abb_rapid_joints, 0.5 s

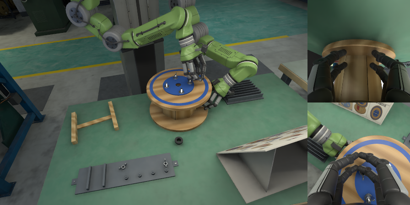R joints -50 -41 76 77 131 110 -96, 382 78 200, 41 14 -90, 31 -95 0, 0, tips 19 -6 146, 18 7 146, -18 4 144, -18 -8 146. L joints 12 -10 37 57 163 141 -84, 385 116 44, -27 -64 -72, 92 -39 -1, 60, tips 19 38 147, 18 -38 146, -18 -38 147, -18 38 147. Torso joints 801. Base. Camera 887 -326 660, -68 25 -68, 42 90 -9
T_ROB_R: MoveAbsJ [-50.4,-41.1,76.5,77.0,131.3,109.8,-95.8], vmax, fine, tool0;
T_ROB_R: g_MoveTo 0.0;
T_ROB_R: Set_thumb [18.7,-6.2,145.9];
T_ROB_R: Set_index [18.4,6.8,146.2];
T_ROB_R: Set_middle [-18.4,3.6,143.5];
T_ROB_R: Set_ring [-18.4,-8.5,146.2];
T_ROB_L: MoveAbsJ [11.8,-9.6,37.1,57.4,162.6,140.7,-84.0], vmax, fine, tool0;
T_ROB_L: g_MoveTo 59.9;
T_ROB_L: Set_thumb [18.5,38.4,146.7];
T_ROB_L: Set_index [18.4,-37.5,146.5];
T_ROB_L: Set_middle [-18.4,-37.7,146.5];
T_ROB_L: Set_ring [-18.4,37.6,146.5];
Set_torso [800.8];
Set_base [0.0,0.0,0.0];

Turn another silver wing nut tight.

T_ROB_R: MoveAbsJ [-46.6,-50.2,76.2,86.0,133.6,107.9,-98.3], vmax, fine, tool0;
T_ROB_R: Set_thumb [18.7,-3.3,144.7];
T_ROB_R: Set_index [18.4,3.6,144.3];
T_ROB_R: Set_middle [-18.4,4.3,144.3];
T_ROB_R: Set_ring [-18.4,-3.5,144.6];
T_ROB_L: MoveAbsJ [11.8,-9.4,36.5,57.0,163.0,139.9,-83.9], vmax, fine, tool0;
T_ROB_L: g_MoveTo 62.1;
T_ROB_L: Set_thumb [19.2,38.9,146.8];
T_ROB_L: Set_index [18.4,-38.7,147.1];
Set_base [0.2,0.0,0.0];
